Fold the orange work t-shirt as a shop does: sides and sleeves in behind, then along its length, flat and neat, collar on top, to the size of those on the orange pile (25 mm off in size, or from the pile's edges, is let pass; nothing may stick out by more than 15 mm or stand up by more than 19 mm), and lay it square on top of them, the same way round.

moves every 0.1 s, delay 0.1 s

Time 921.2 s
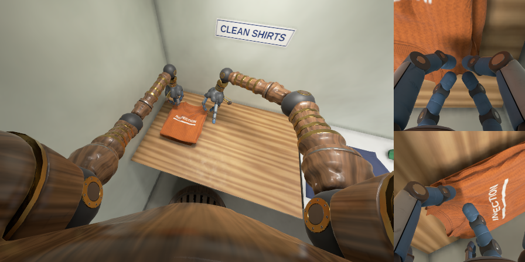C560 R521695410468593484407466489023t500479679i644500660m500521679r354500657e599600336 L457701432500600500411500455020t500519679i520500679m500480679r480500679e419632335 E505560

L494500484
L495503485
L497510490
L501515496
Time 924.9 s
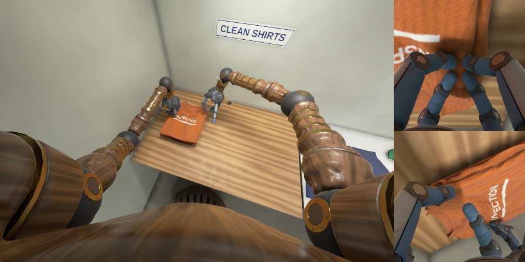C560 R521695410468593484407466489023t500479679i644500660m500521679r354500657e598600337 L452710416500600500411500455019t500519679i519500678m500481678r481500679e412647319 E505560

L500479497
L498482491
L495488486
L495493484
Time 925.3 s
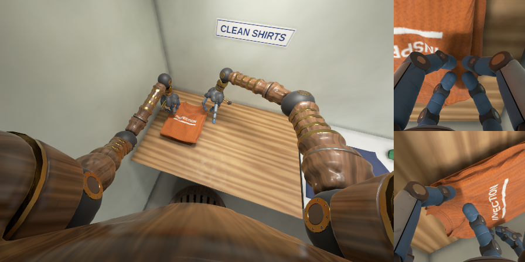C560 R521695410468593484407466489023t500479679i644500660m500521679r354500657e599600336 L451703413500600500411500455019t500519679i520500678m500481678r481500679e410646318 E505560

L495497483
L495500484
L495503485
L498509490
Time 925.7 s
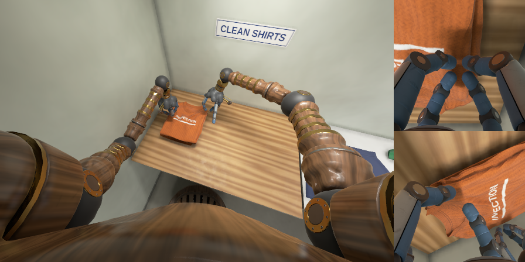C560 R521695410468593484407466489023t500479679i644500660m500521679r354500657e599600337 L449702407500600500411500455019t500519679i520500678m500481678r481500679e408650312 E505560

L500514495
L501515498
L501514499
L501512499
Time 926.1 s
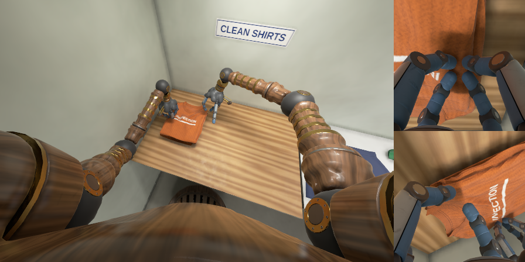C560 R521695410468593484407466489023t500479679i644500660m500521679r354500657e599600337 L448708405500600500411500455019t500519679i520500678m500481678r481500679e409653309 E505560

L501510498
L501507499
L500506499
hold
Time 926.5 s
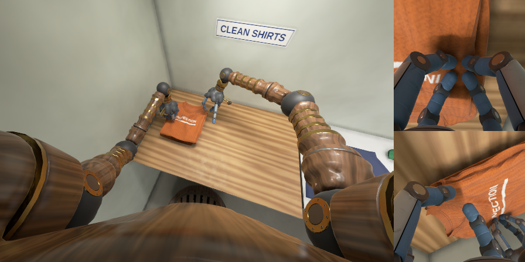C560 R521695410468593484407466489023t500479679i644500660m500521679r354500657e599600337 L448712405500600500411500455018t500519679i520500678m500482678r481500679e410653309 E505560

hold
hold
L500495498
L500486498
L500481499
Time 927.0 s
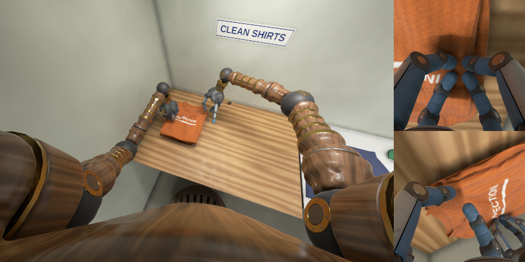C560 R521695410468593484407466489023t500479679i644500660m500521679r354500657e598600337 L448711405500600500411500455018t500519679i520500678m500482678r481500678e409653309 E505560

L500479498
L498483492
L495488486e494501495
L495493483
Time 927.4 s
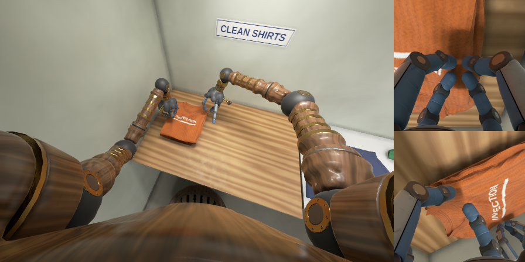C560 R521695410468593484407466489023t500479679i644500660m500521679r354500657e599600337 L448703404500600500411500455019t500519679i520500678m500481678r481500679e408653309 E505560

L494497483
L495500483
L496503485
L498509490
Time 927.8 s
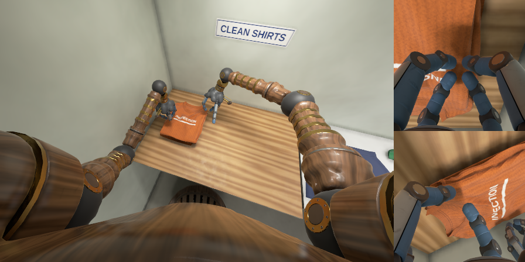C560 R521695410468593484407466489023t500479679i644500660m500521679r354500657e599600337 L446702397500600500411500455019t500519679i520500678m500481678r481500679e407656303 E505560

L500514496
L501516498
L501514499
L501511499
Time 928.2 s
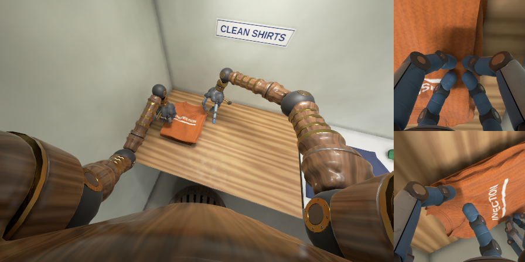C560 R521695410468593484407466489023t500479679i644500660m500521679r354500657e599600337 L445708395500600500411500455019t500519679i520500678m500481678r481500679e408658299 E505560

L501509498
L500508498
L500506499
hold
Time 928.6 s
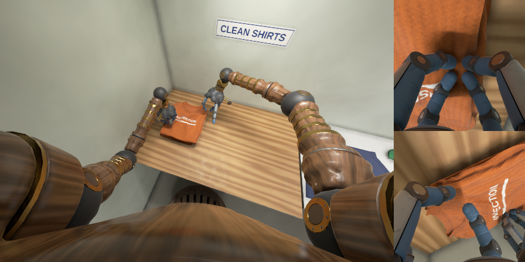C560 R521695410468593484407466489023t500479679i644500660m500521679r354500657e599600337 L445712395500600500411500455019t500519679i520500678m500481678r481500679e409659298 E505560

hold
hold
R499499496502499501500 L500497499
R498499493503499502500 L500491498
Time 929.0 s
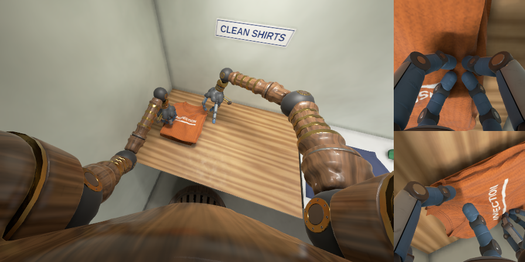C560 R521695410468593484407466489023t500479679i644500660m500521679r354500657e598600337 L445712395500600500411500455018t500519679i520500678m500481678r481500678e409659298 E505560

R499500491504498502500 L500488498
R498500490505498502500 L500486499
R498500488506498502500 L500485499
R497501486506497503500 L500486499
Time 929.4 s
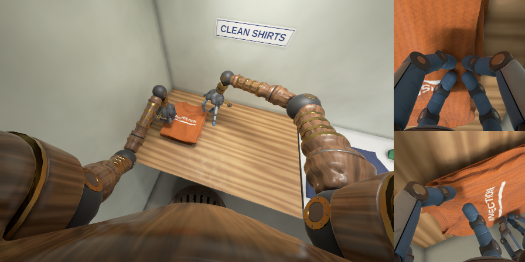C560 R520695407466593490408464484023t500479679i644500660m500521679r354500657e604602334 L445707395500600500411500455019t500519679i520500678m500481678r481500679e409659299 E505560

R497501485506497503500e515504490 L500490502
R496500484507497503500e516502490 L500494504
R496500484508496503500 L499496506
R496501483508496504500 L499495508
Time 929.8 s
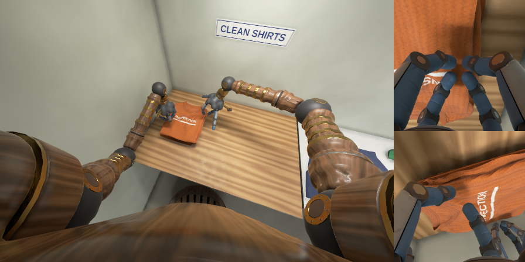C560 R518696401462593498410463476023t500479679i644500660m500521679r354500657e612603329 L445703396500600500411500455019t500519679i520500678m500481678r481500679e408657301 E505560

R496501483508497504500 L498493510
R496501483508497504500 L498493511
R496501483508496503500 L498493511
R496501484507496503500 L498492512
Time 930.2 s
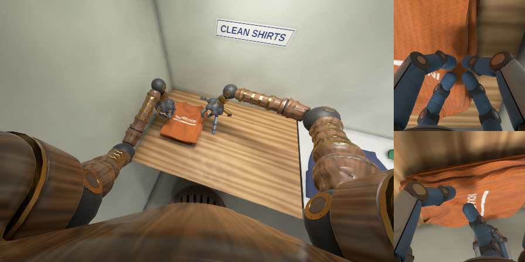C560 R516697394457590507414462466023t500479679i644500660m500521679r354500657e620607322 L444701401500600499411500455019t500519679i520500678m500481678r481500679e407654306 E505560

R496501486507497503500 L497493512e495488515
R496501486506498503500 L498493512
R496501487505498503500e508505490 L498493510
R498500489505498502500 L498494509
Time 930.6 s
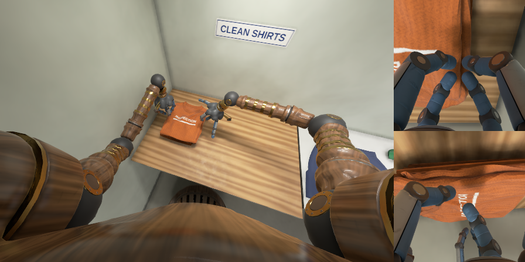C560 R514697388453587514417462459023t500479679i644500660m500521679r354500657e626610315 L443698407500600499411500455019t500519679i520500678m500481678r481500679e405650311 E505560

R498500491504498502500 L499495507
R498499493503498502500 L499496504
R499500496502499501500
L500499500
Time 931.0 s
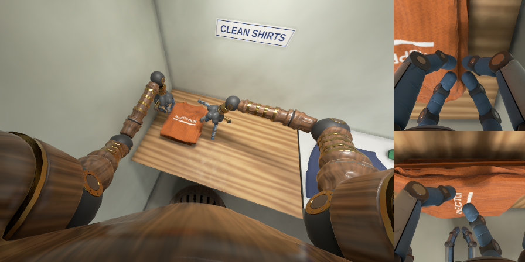C560 R513697386450585518420462454023t500479679i644500660m500521679r354500657e629612312 L443697410500600500411500455019t500519679i520500678m500481678r481500679e405648315 E505560

hold
R500499499
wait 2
Rt500492499i505500496m500506500r501500500
Ri495500504
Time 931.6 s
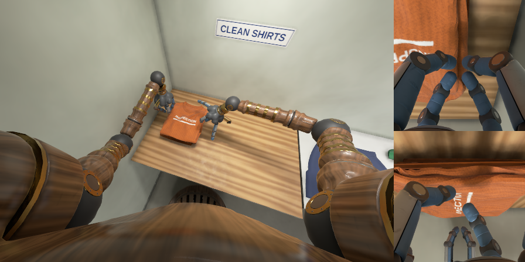C560 R513698386450585518420462454023t500478679i644500660m500521679r354500657e629612311 L443697410500600500411500455019t500519679i520500678m500481678r481500679e405647315 E505560

Rt500492498i488500510m500514505r501500501
Rt500491499i488500510m500514505r503500502
Rt500489500i487500509m500514504
Rt500486501i487500509m500515503
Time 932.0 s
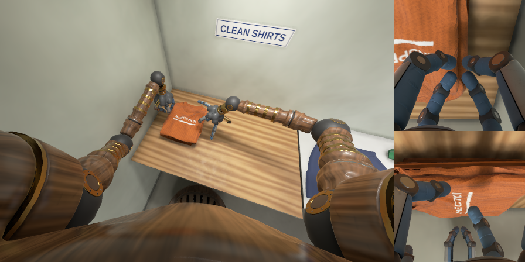C560 R513698386450585518420462454050t500466677i634500667m500536683r357500659e629612311 L443697410500600500411500455019t500519679i520500678m500481678r481500679e405647315 E505560

Rt500485501i487500508m500515503r502500501
Rt500484501i488500506m500515502
Rt500486501i488500506m500515502
Ri488500505m500515501
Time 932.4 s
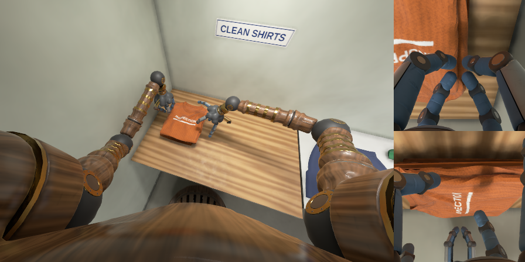C560 R513698386450585518420462454088t500447679i616500678m500554686r360500661e629612311 L443697410500600500411500455019t500519679i520500678m500481678r481500679e405647315 E505560

Ri490500504m500515501
Ri492500503m500515500
Ri505500497m500506498r501500500
Ri501500499m500515499
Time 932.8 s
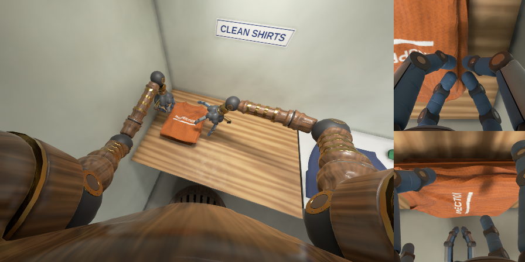C560 R513698386450585518420462454112t500441679i605500683m500572688r360500661e629612311 L443697410500600500411500455019t500519679i520500678m500481678r481500679e405647315 E505560

Ri493500502m500515499
Ri488500504m500515498
Ri490500503m500515497
Ri493500501m500515497
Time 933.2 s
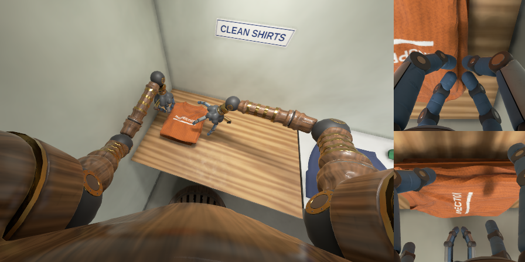C560 R513698386450585518420462454128t500441679i599500684m500588686r363500662e629612311 L443697410500600500411500455019t500519679i520500678m500481678r481500679e405647315 E505560

Ri495500501m500515496
Ri495500500m500513496
Ri495500500m500511496
Rt500501499i495500500m500510495
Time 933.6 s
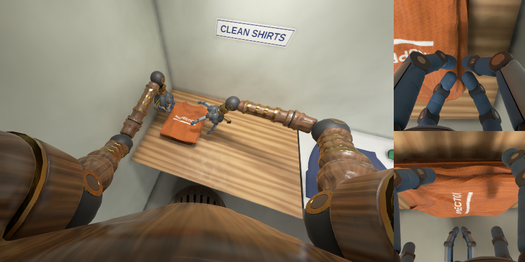C560 R513698386450585518420462454146t500441679i592500685m500606681r363500662e629612311 L443697410500600500411500455019t500519679i520500678m500481678r481500679e405647315 E505560

Rt500504498i494500500m500508496
Rt500504498i494500500m500509496
Rt500503498i494500500m500510494
Rt500495499i505500497
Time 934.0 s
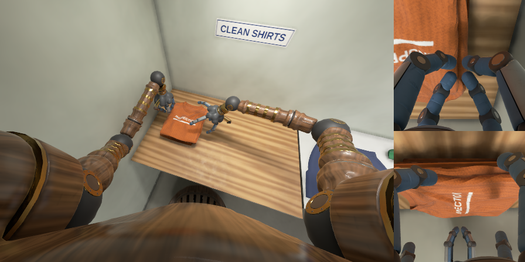C560 R513698386450585518420462454154t500444677i585500685m500617676r363500662e629612311 L443697410500600500411500455019t500519679i520500678m500481678r481500679e405647315 E505560

Rt500501500i495500500m500508495
Rt500502500i493500500m500511494
Ri490500500m500511493
Ri493500500m500509494
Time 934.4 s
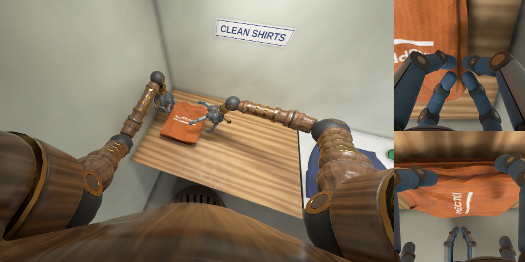C560 R513698386450585518420462454165t500445677i579500684m500629669r363500662e629612311 L443697410500600500411500455019t500519679i520500678m500481678r481500679e405647315 E505560

Ri494500499m500507494
Ri495500499m500506495
Rt500501500i496500499
Ri496500499
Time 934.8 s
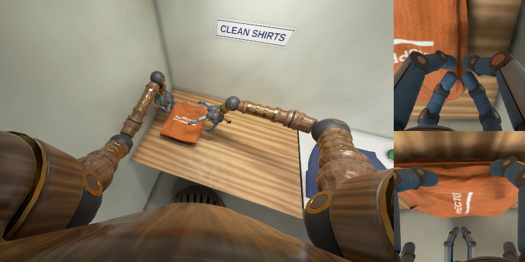C560 R513698386450585518420462454173t500445676i572500683m500638662r363500662e629612311 L443697410500600500411500455019t500519679i520500678m500481678r481500679e405647315 E505560

Ri496500499
Ri496500499
Ri496500498
Ri496500498
Ri496500498
Ri495500498
hold
Rt500499500
hold
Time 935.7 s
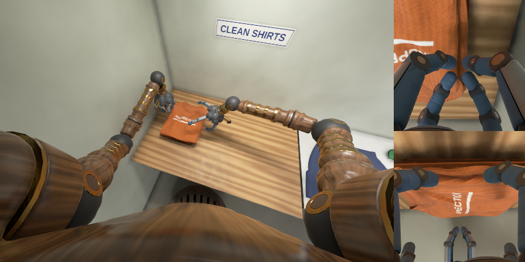C560 R513698386450585518420462454174t500445676i560500679m500639661r363500662e629612311 L443697410500600500411500455019t500519679i520500678m500481678r481500679e405647315 E505560

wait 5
R500505499
R500511500
R500515500
R500517500499501500500
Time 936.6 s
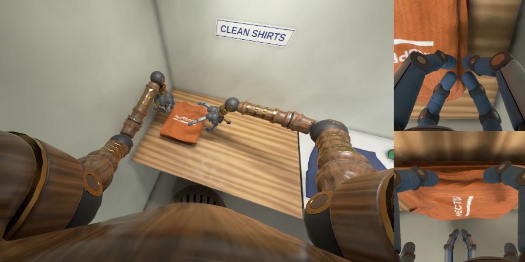C560 R513701386450585518420462454174t500445676i560500679m500639661r363500662e628613311 L443697410500600500411500455019t500519679i520500678m500481678r481500679e405647315 E505560

R499518501
R498518501
R497516501
R497514502500501500500
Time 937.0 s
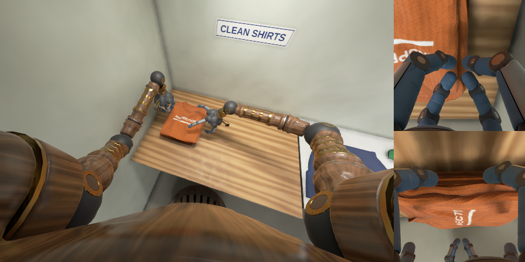C560 R512709386450585517419462455174t500445676i560500679m500639661r363500662e625618311 L443697410500600500411500455019t500519679i520500678m500481678r481500679e405647315 E505560

R496512501499501500500e490504505
R495509501
R495505501
R495503501500501500500
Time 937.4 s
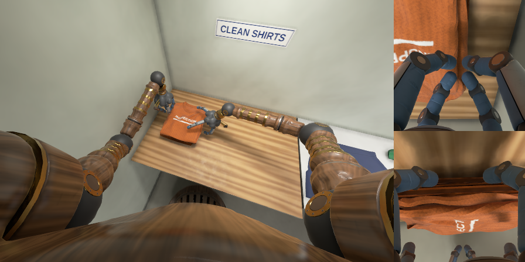C560 R510715388450585517419461456174t500445676i560500679m500639661r363500662e622620312 L443697410500600500411500455019t500519679i520500678m500481678r481500679e405648315 E505560

R496501501
R496500500
R496499500500500501500
R496499501
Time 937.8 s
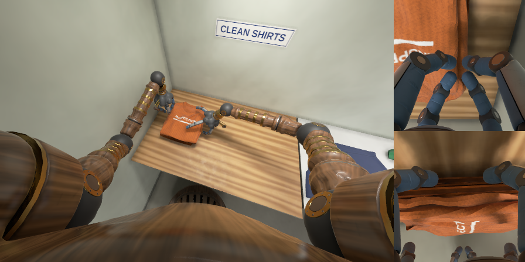C560 R508715388450585517419461457174t500445676i560500679m500639661r363500662e620621313 L443697410500600500411500455019t500519679i520500678m500481678r481500679e405648315 E505560

R496499501500500500500
R495499500
R495499500
R496499500
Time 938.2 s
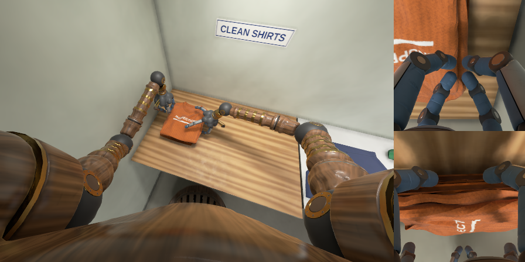C560 R506715389450585517419460457174t500445676i560500679m500639661r363500662e618621314 L443697410500600500411500455019t500519679i520500678m500481678r481500679e405648315 E505560

R496499500
R495499500
R495499500
R495499500
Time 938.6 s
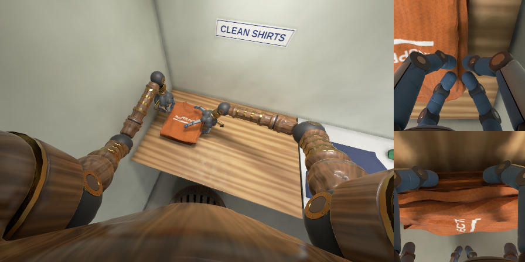C560 R504715390450585516419460457174t500445676i560499679m500639661r363500662e616622315 L443697410500600500411500455019t500519679i520500678m500481678r481500679e405648315 E505560

R495500500i499502500
R496499501t500502499i498502500
R496499501t500504497i497503500
R495499501
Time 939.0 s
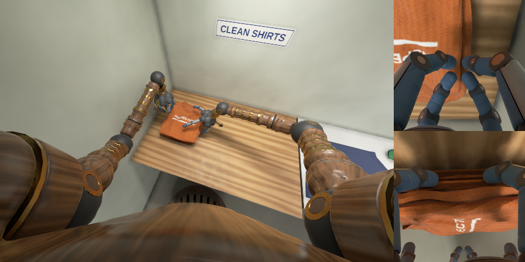C560 R503715390450585516419460457173t500446676i560500679m500639661r363500662e615622316 L443697410500600500411500455019t500519679i520500678m500481678r481500679e405648315 E505560

R495499500t500499500
R495499500t500497502i497500499
Ri497499499
Rt500498502i498498499
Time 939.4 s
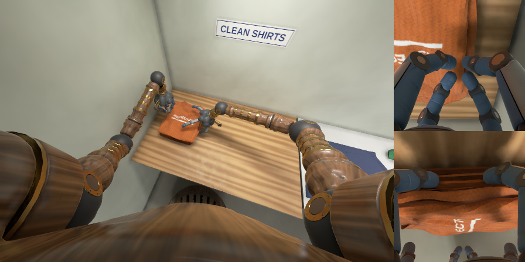C560 R500715391450585516419460457173t500446675i559501679m500639661r363500662e613622317 L443697410500600500411500455019t500519679i520500678m500481678r481500679e405648315 E505560

Rt500499501i499498500
Ri500498500
Ri501500500 L500499499
R499499499
Ri501501500
R498499500t500501499
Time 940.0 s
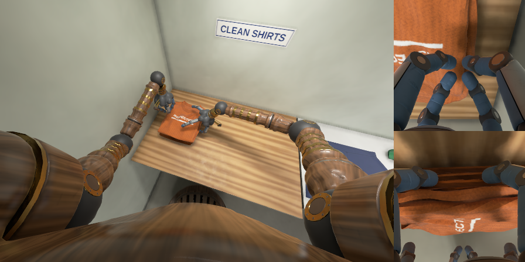C560 R500715391450585517419460457175t500445677i559499678m500639661r363500662e613622317 L443697410500600500411500455019t500519679i520500678m500481678r481500679e405648315 E505560

R497499500t500504497i501502501
R496499500i501503501
R496498500t500505497i501504501
R497498500t500505497
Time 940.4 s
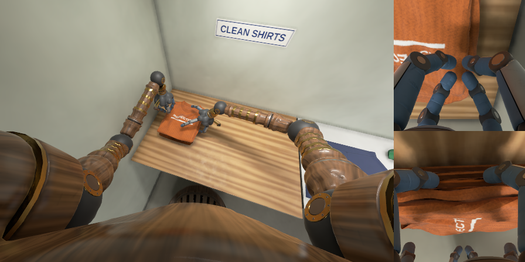C560 R499715392450585517419460457172t500448674i560501679m500639661r363500662e612622318 L443697410500600500411500455019t500519679i520500678m500481678r481500679e405648315 E505560

R498499499t500505498i500501500
Rt500502500i499498500
Rt500499503i499498499
Rt500496504i499498499
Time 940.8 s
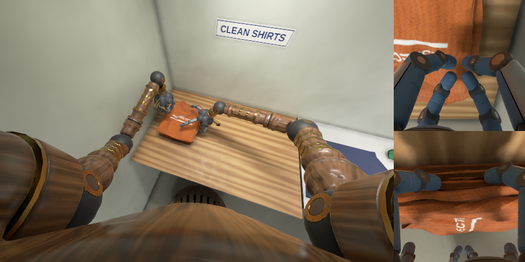C560 R498715392450585517419460457168t500451673i561501679m500639661r363500662e611622318 L443697410500600500411500455019t500519679i520500678m500481678r481500679e405648315 E505560

Rt500493505
Rt500494503
Rt500497501
Rt500500499
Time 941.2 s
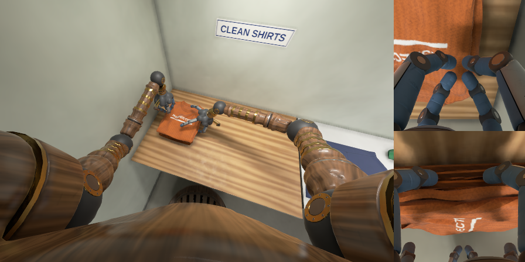C560 R498715392450585517419460457175t500444678i560500679m500639661r363500662e612622318 L443697410500600500411500455019t500519679i520500678m500481678r481500679e405648315 E505560

R504498498t500501499
R509498496t500501499e505496500
R511498495
R511497495
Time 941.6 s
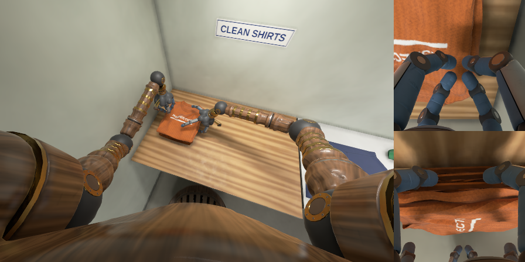C560 R501715391450585517419461457175t500445677i560500679m500639661r363500662e613621318 L443697410500600500411500455019t500519679i520500678m500481678r481500679e405647315 E505560

R512497496
R511496496
R509487496
R506475497
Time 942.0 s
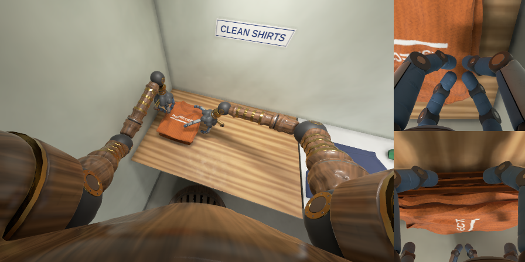C560 R505713389450585517419460457174t500445677i560500679m500639661r363500662e617621315 L443697410500600500411500455019t500519679i520500678m500481678r481500679e405647315 E505560

R506469498
R505469497
R505469497e509483504
R505471497e509483504
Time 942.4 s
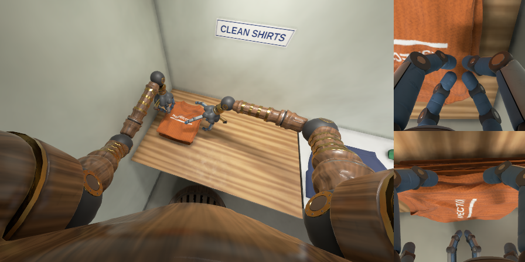C560 R508700389450585517419461457174t500445677i560500679m500639661r363500662e623616314 L443697410500600500411500455019t500519679i520500678m500481678r481500679e405647315 E505560

R504480499500498499500
R501492500500495499500
R499497501501493498500
R499499501501493498500
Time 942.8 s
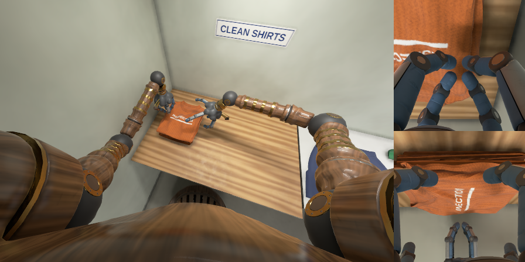C560 R509693389450585515420462453174t500445677i560500679m500639661r363500662e625610316 L443697410500600500411500455019t500519679i520500678m500481678r481500679e405647315 E505560

R499498501502492497500
R500498501502491496500
R500497501502490496500
R500497502502489496500
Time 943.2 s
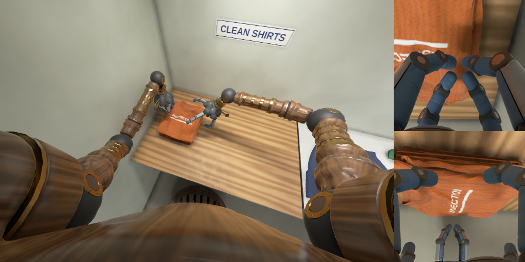C560 R509693389453588511426467442174t500445677i560500679m500639661r363500662e623606320 L443697410500600500411500455019t500519679i520500678m500481678r481500679e405647315 E505560

R499498502502487496500
R500498503503487496500
R500497502503487495500e488488514
R499496502503486495500
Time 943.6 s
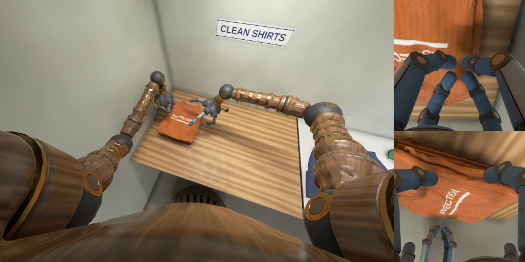C560 R509692391457590505436474427174t500445677i560500679m500639661r363500662e620603324 L443697410500600500411500455019t500519679i520500678m500481678r481500679e405647315 E505560

R499496503503485495500
R500497503502485495500
R500497503503484494500
R499497502503484494500e483488514
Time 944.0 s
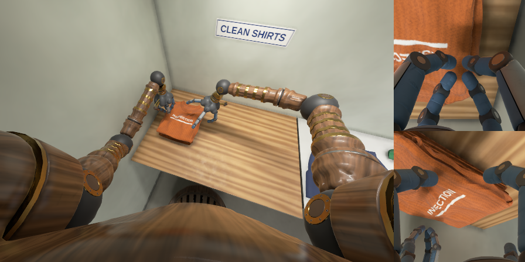C560 R509691392463593500454481413174t500445677i560500679m500639661r363500662e615598330 L443697410500600500411500455019t500519679i520500678m500481678r481500679e405647315 E505560

R499497502503484494500
R500497503503484494500
R500496503503484494500
R499496503504484494500
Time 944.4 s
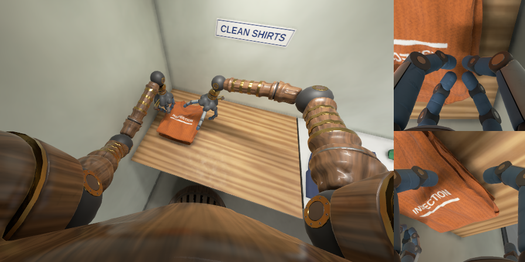C560 R509690394473596496476489404174t500445677i560500679m500639661r363500662e609593335 L443697410500600500411500455019t500519679i520500678m500481678r481500679e405647315 E505560

R499497502504484494500e482491511
R499497502503485495500
R500497502503485495500
R500497502503485495500
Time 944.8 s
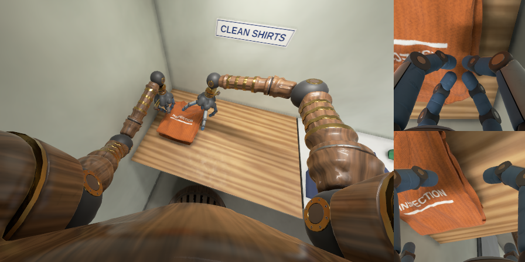C560 R509689395482598495499495400174t500445677i560500679m500639661r363500662e603589339 L443697410500600500411500455019t500519679i520500678m500481678r481500679e405647315 E505560

R500497502503486495500e485491508
R499497502503487495500
R499497501502488495500
R500497501502489496500
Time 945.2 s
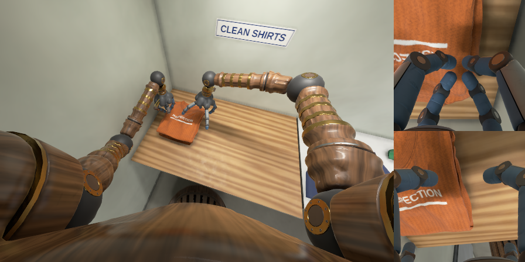C560 R509689397490599496521498402174t500445677i560500679m500639661r363500662e597585342 L443697410500600500411500455019t500519679i520500678m500481678r481500679e405648315 E505560

R500497502502490496500
R501498501502490496500
R501498500502491497500
R500498500502492498500
